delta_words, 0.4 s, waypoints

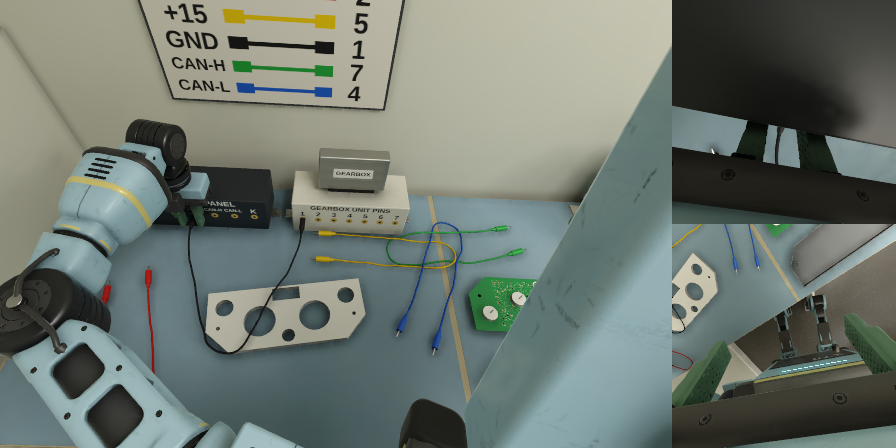R 272 224 159, 0 100 0, 93 0 -36, 110. L -277 611 471, 0 100 0, 100 0 -1, 26. Base. Camera 662, 4 79 61, 100 -5 0

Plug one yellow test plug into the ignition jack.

R right 0 L right 1 up 14 near 1 tipaway 0 open 2 B500500500
